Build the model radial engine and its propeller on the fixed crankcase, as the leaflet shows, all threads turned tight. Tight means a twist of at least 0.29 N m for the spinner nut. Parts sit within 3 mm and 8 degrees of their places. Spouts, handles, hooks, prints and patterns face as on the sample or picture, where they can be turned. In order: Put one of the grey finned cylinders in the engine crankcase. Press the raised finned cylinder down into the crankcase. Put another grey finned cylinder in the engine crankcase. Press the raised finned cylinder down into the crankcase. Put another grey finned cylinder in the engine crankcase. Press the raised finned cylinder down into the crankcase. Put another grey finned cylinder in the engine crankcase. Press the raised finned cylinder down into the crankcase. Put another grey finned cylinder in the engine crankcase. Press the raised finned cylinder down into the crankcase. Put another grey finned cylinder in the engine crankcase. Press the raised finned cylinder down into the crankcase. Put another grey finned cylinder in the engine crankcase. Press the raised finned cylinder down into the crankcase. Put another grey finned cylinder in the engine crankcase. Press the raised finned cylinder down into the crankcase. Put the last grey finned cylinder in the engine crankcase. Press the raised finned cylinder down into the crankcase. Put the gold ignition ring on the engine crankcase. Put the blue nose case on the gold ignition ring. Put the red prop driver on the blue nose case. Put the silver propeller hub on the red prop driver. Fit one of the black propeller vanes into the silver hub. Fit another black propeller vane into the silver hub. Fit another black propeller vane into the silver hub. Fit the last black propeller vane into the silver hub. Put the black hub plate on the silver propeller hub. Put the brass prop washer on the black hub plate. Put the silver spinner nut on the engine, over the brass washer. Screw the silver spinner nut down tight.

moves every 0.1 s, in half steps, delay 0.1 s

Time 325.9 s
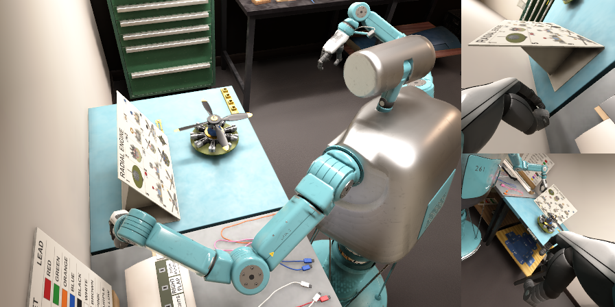C547 R598691551500600500413500451039t515510615i515584616m506543574e675676543 L423720374471595488547503412015t515470624i521441625m503439625e510702344

R500492498e496498500 L500490500e500490500
R500478498e494492497 L500478500e500478498
R502464498e490482497 L500464500e502464498
R502454498e488474495 L500454500e502454496
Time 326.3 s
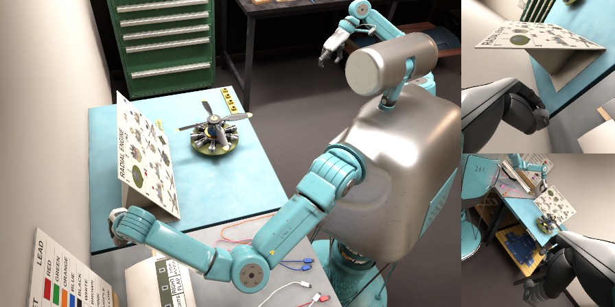C547 R598687551500600500413500451039t515510615i515584616m506543574e674675542 L424717374471595488547503412015t515470624i521441625m503439625e510700344

R500446500e484468496 L500444500m501509496e500448496
R500452500e486470497 L502452498e500452496
R500460500e490470495 L500462500e502458496
R500462500e493470493 L500464500e502460498
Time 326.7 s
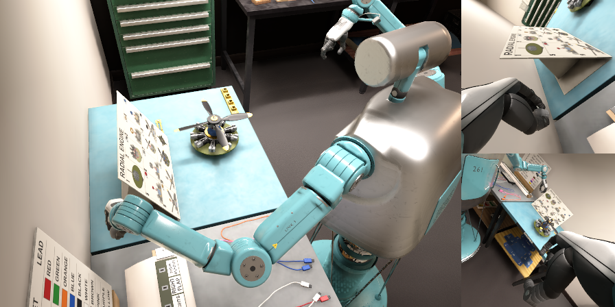C547 R598677551500600500413500451039t515510615i515584616m506543574e671669542 L424706374471595488547503412015t515470624i521441625m504439625e509689343

R500460500e493468493 L500460500e502456498
R500460500e493466493 L500458500e502454498
R500460500e495464493 L500458500e502454498
R500462500e495464493 L500462500e502456498
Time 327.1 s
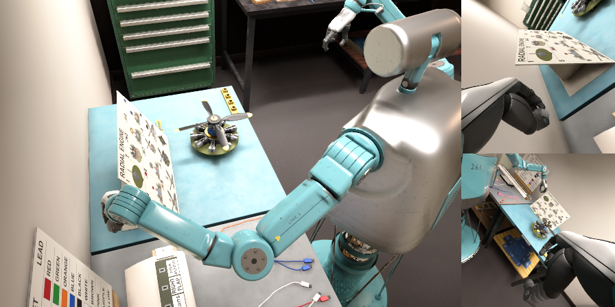C547 R598668551500600500413500451039t515510615i515584616m506543574e669662541 L424697374471595488547503412015t515470624i521441625m504439625e510680343

R498462502e493466493 L500462500e502456498
R498460502e493466493 L500460500e502456498
R500460500e493466493 L500460502e502454498
R500466500e493468493 L498464502e502456498
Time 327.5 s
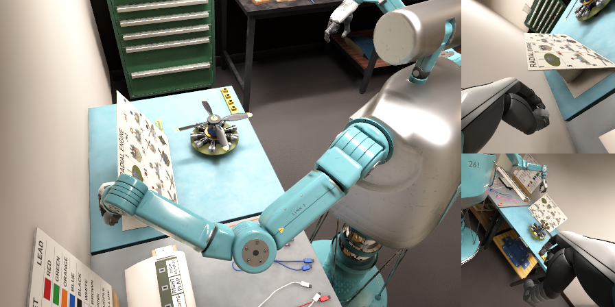C547 R598660551500600500413500451039t515510615i515584616m506543574e667654539 L424689374471595488547503412015t515470624i521441625m504439625e510670342

R498476502e495472491 L498474500e504462500
R498488502e494488495
hold
hold
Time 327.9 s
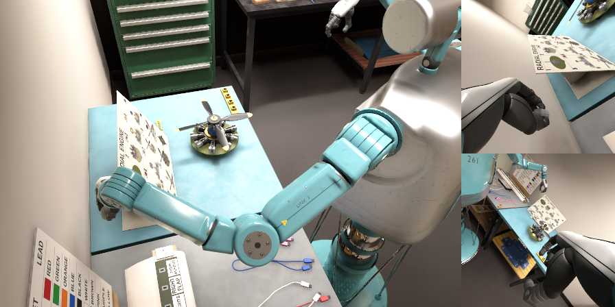C547 R598656551500600500413500451039t515510615i515584616m506543574e666648538 L423685374471595488547503412015t515470624i521441625m504439625e511663342

hold
hold
hold
L520504506500504500500
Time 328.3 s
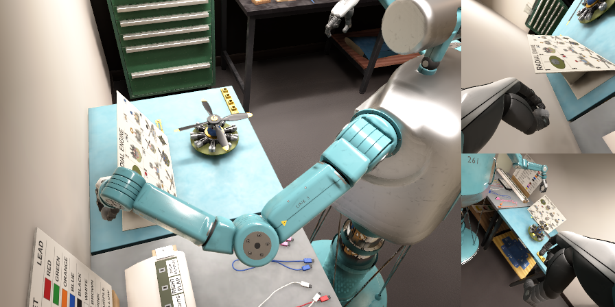C547 R598656551500600500413500451039t515510615i515584616m506543574e666649538 L423685374471595488547503412015t515470624i521441625m504439625e511663342

L541510514500508500500
L566516520500514500500
L586520524500518500500
L596526529500520498500
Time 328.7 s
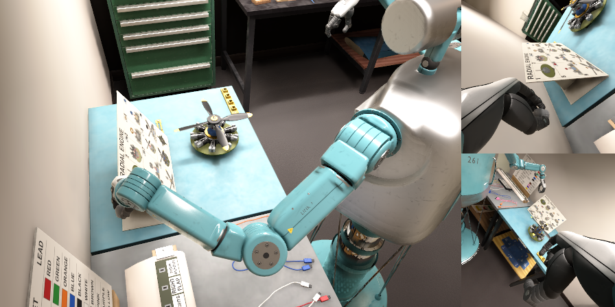C547 R598656551500600500413500451039t515510615i515584616m506543574e666649538 L434687377470595490540503409015t515470624i521441625m504439625e515668340

L597530533500522498500
L593536541500524498500
L588542547500524498500
L581548556500524498500
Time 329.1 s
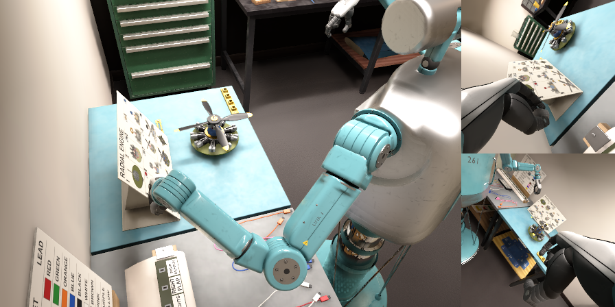C547 R598656551500600500413500451039t515510615i515584616m506543574e666649538 L453694385469595495525503403015t515470624i521441625m504439625e527679337

L575552561500524498500
L564556566500522500500
L558560570500522500500
L551562573500522498500
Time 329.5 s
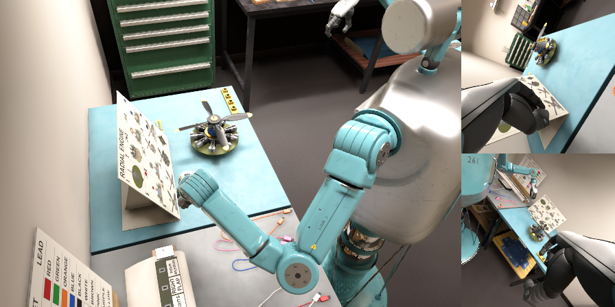C547 R598655551500600500413500451039t515510615i515584616m506543574e666649538 L468705399468595500509503400015t515470624i521441625m504439625e536687338

L545562575500522498500
L543562576500522500500e513526531
L545562575502522500500e515528536
L543558572502520500500
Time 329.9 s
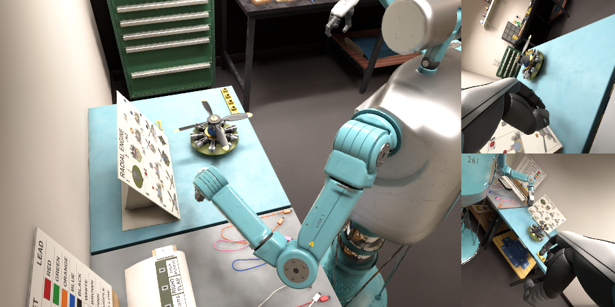C547 R598655551500600500413500451039t515510615i515584616m506543574e666649538 L478719415469595504493502400015t515470624i521441625m504439625e539692343

L540556566500518500500
L529544551500514500500
L521528534500510500500
L510512519
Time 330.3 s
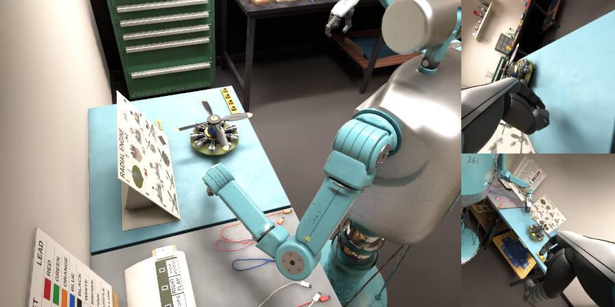C547 R598656551500600500413500451039t515510615i515584616m506543574e666649538 L486730427470595508481502402015t515470624i521441625m504439625e541696350

L503504506
hold
hold
hold
L498512498503500494500
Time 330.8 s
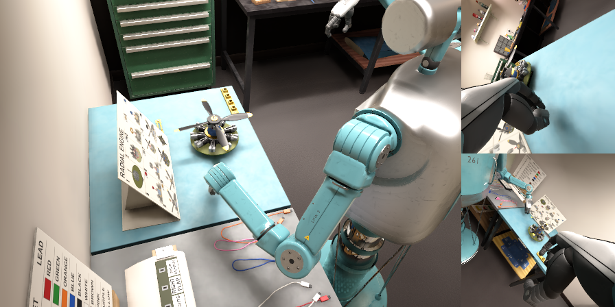C547 R598655551500600500413500451039t515510615i515584616m506543574e666649538 L487731429470595508480502402015t515470624i521441625m504439625e541697351

L496526498505500488500
L496530498507500487500
L498528500505500488500
L500522500
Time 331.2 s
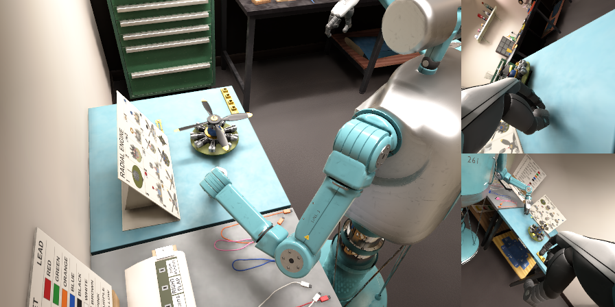C547 R598655551500600500413500451039t515510615i515584616m506543574e666649538 L486735429476596511480507402015t515470624i521441625m504439625e541697352

L500516500502500498500
L500508500
L500502500500500500500
hold
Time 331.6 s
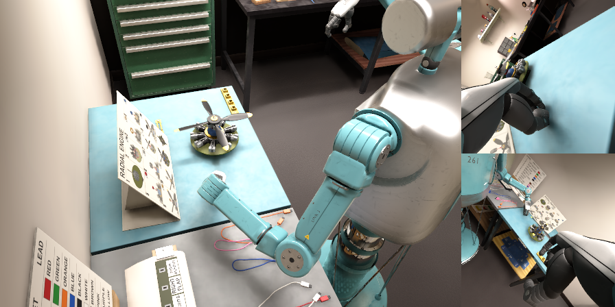C547 R598655551500600500413500451039t515510615i515584616m506543574e666649538 L486738429479597513480509402015t515470624i521441625m504439625e541698353

hold
Lt501489497i499507498m501505498
Lt500499500i500501500m500501500
Lt500501500i500499500m500499500
Lt500501500i500499500m500498500
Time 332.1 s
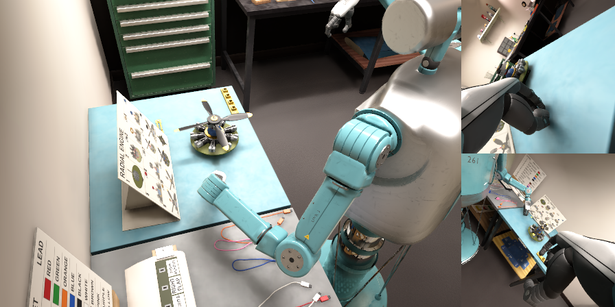C547 R598655551500600500413500451039t515510615i515584616m506543574e666649538 L486738429479597513480509402017t515471624i521441626m504438625e541698353

Lt500501500i500498500m500498500
Lt500502500i500497500m500497500
Lt500509500i500488500m500492500
Lt501512500i500487500m500490500
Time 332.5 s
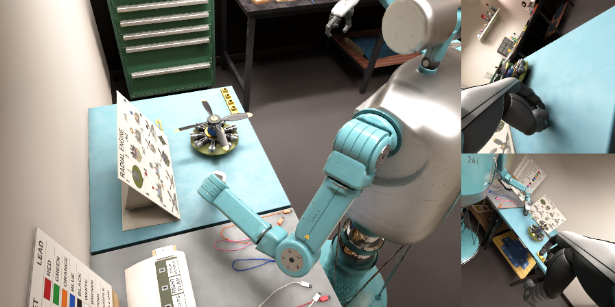C547 R598655551500600500413500451039t515510615i515584616m506543574e666649538 L486738429479597513480509402021t515473624i521438626m504435625e541698353

Lt501512500i500491500
Lt501509500
Lt501507500
Lt501504500
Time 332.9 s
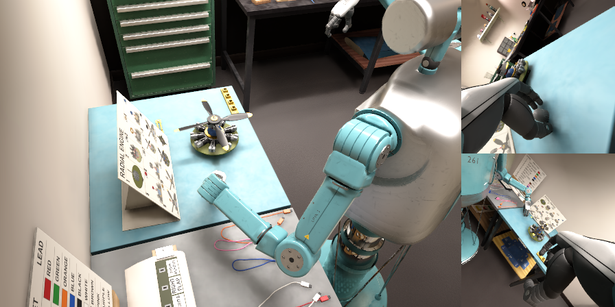C547 R598655551500600500413500451039t515510615i515584616m506543574e666649538 L486738429479597513480509402042t515484624i521426626m504426625e541698353

hold
L500500500t501501500
Lt501500500
L500498500t501499500
L500490500
L500476500t500497501
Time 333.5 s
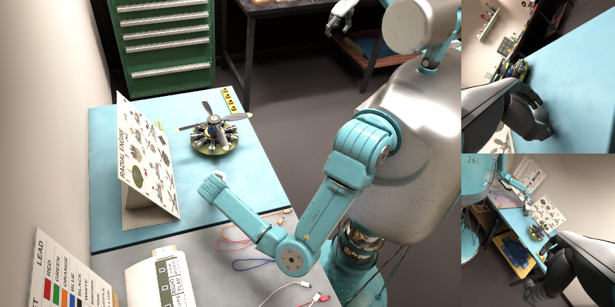C547 R598655551500600500413500451039t515510615i515584616m506543574e666649538 L486738429479597513480509402045t515486624i521426626m504426625e541698353

L500468500t499495501e494498499
L500468500t499496500e494498501
L500476500
L498488500
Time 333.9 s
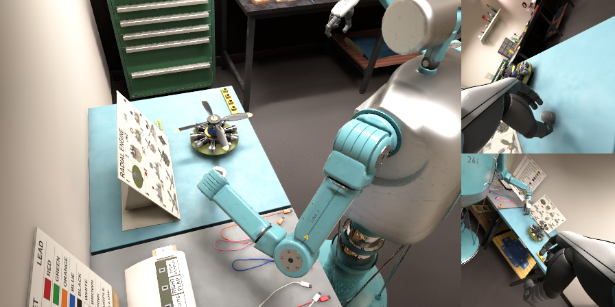C547 R598655551500600500413500451039t515510615i515584616m506543574e666649538 L487733429479597513480509402041t515482625i521426626m504426625e540697352

hold
L500500500
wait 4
L502500498
hold
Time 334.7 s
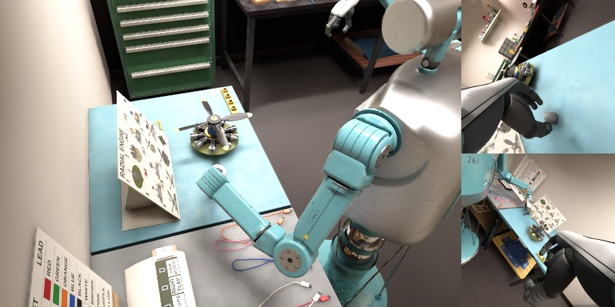C547 R598655551500600500413500451039t515510615i515584616m506543574e666649538 L486731429479597513480509402040t515481624i521426626m504426625e540697352

L500500500
hold
hold
L504486498
L510470499
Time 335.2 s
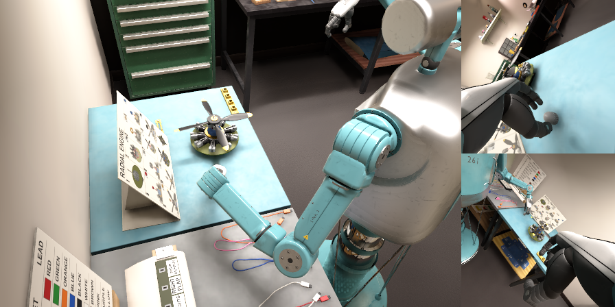C547 R598655551500600500413500451039t515510615i515584616m506543574e666649538 L487731429479597513480509402040t515481624i521426626m504426625e540697352

L522462504498506496500
L537460514495512491500
L556460525489524485500
L571462531484536480500
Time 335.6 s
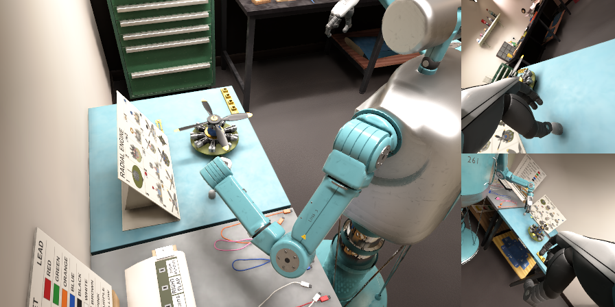C547 R598655551500600500413500451039t515510615i515584616m506543574e666649538 L493723430484598511475507404040t515481624i521426626m504426625e537695351

L575466533482538480500e452488544
L569470531482534482500e461494549
L558478524489522487500
L543486516495512493500
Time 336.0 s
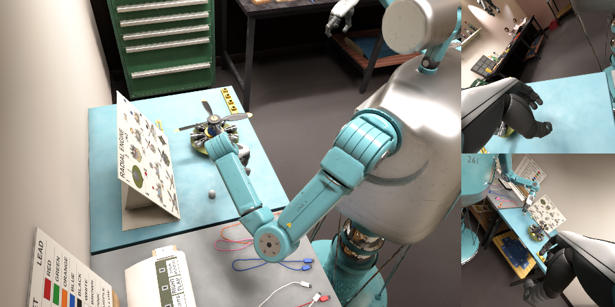C547 R598655551500600500413500451039t515510615i515584616m506543574e666649538 L508716437498600501452500412040t515481624i521426626m504426625e528693359

L523492508
hold
hold
hold
hold
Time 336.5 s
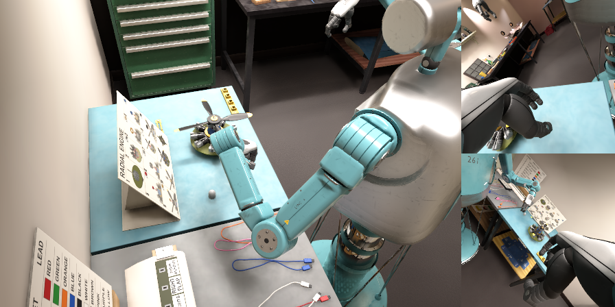C547 R598655551500600500413500451039t515510615i515584616m506543574e666649538 L513714438500600500449500414040t515481624i521426626m504426625e527693361

hold
Rt500498502i500503503m500500505
Rt502491506i502510507m499505523
Rt501485508i504517508m498528544
Rt498483505i505517504m498552543
Rt500487502i505509501m499552526
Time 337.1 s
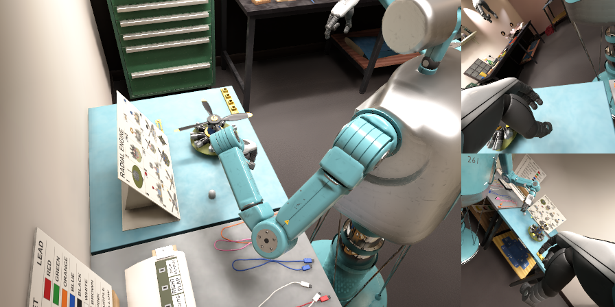C547 R598655551500600500413500451056t517501621i516596623m505549599e666649538 L513714438500600500449500414040t515481624i521426626m504426625e527693361

Rt502493500i503504500m500534508
Rt500497500m500518500
Rt499499500
hold
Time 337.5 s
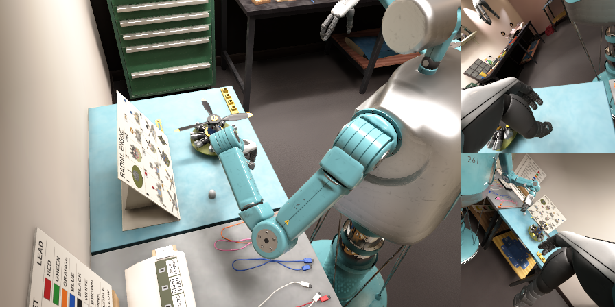C547 R598655551500600500413500451096t517488623i521605624m504602626e666649538 L513714438500600500449500414040t515481624i521426626m504426625e527693361

B500499502
B502497507
B504493516
B506489526
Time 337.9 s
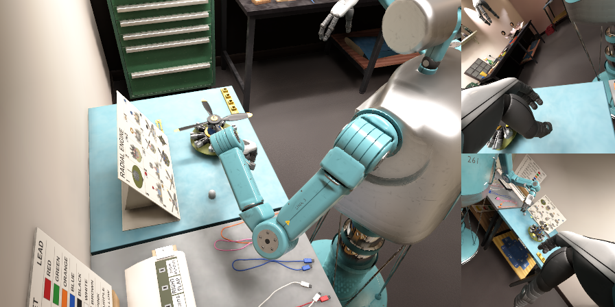C547 R597655552500600500413500450096t516488623i521604625m504606625e665649539 L513714437500600500450500414040t515481624i521426626m504426625e528693361

B509486534
B511483542
B512480550
B514477556
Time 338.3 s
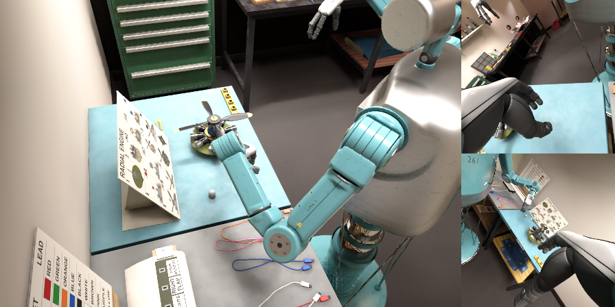C547 R584655555500600500419500442096t516488623i521604625m504606625e654649550 L512714433500600500459500409040t515481624i521426626m504426625e535693359

B516474562
B518473567
B519471572
B520470575
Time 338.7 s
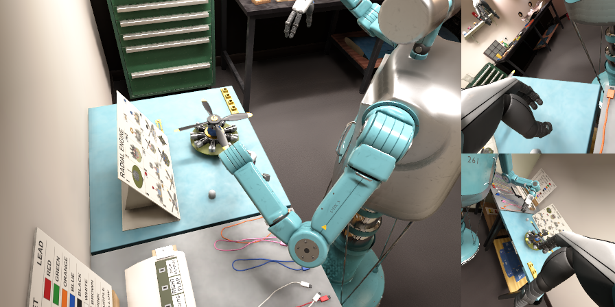C547 R561655559500600500432500427096t516488623i521604625m504606625e630649567 L513714425500600500477500403040t515481624i521426626m504426625e550693356

B520469577
B520469579
B521469579
B521469578
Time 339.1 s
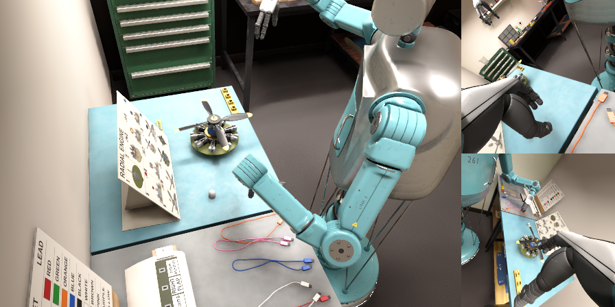C547 R531655557500600500451500413096t516488623i521604625m504606625e596649581 L516714416500600500501500400040t515481624i521426626m504426625e568693357

B520469576
B519470574
B518472570
B517474565
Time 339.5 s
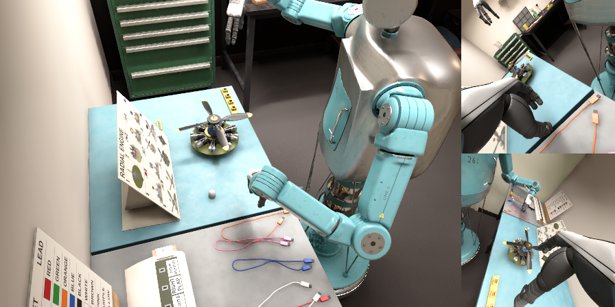C547 R502656548500600500473500404096t516488623i521604625m504606625e559649586 L521714407500600500525500403040t515481624i521426626m504426625e586693363

B515476559
B513479553
B511482546
B510484538
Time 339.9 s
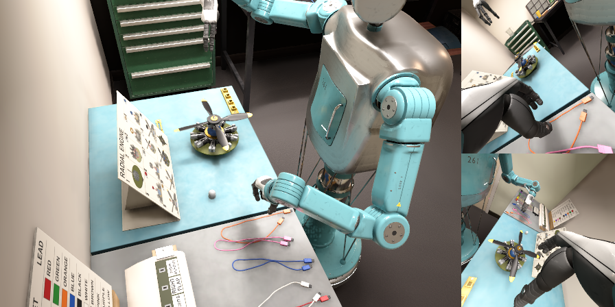C547 R481656536500600500492500400096t516488623i521604625m504606625e531649584 L527714401500600500542500409040t515481624i521426626m504426625e599693370

B508487530
B505491521
B502495512
hold
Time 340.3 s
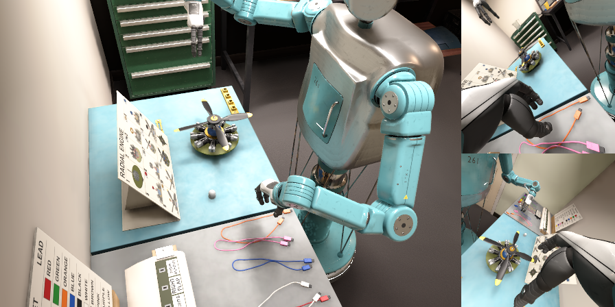C547 R471656528500600500501500400096t516488623i521604625m504606625e516649581 L530715399500600500551500414040t515481624i521426626m504426625e604693375

hold
hold
hold
R502510484t500503501i500496501m500495500
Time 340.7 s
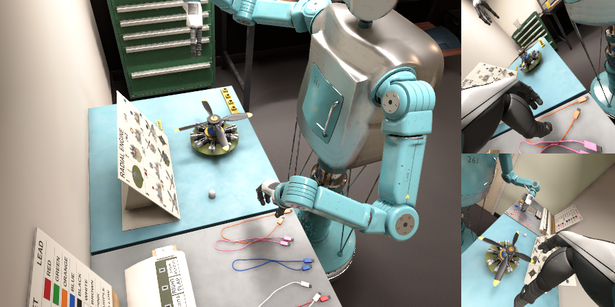C547 R471655527500600500502500400096t516488623i521604625m504606625e515649581 L531714399500600500552500414040t515481624i521426626m504426625e605693375

R505524464t500509501i500491500m500490500
R508540440t500512501i500490500m500487500
R511554423500498500500t499511500i500492499m500487500
R513562407500494500500t499511499i500491499m500488500
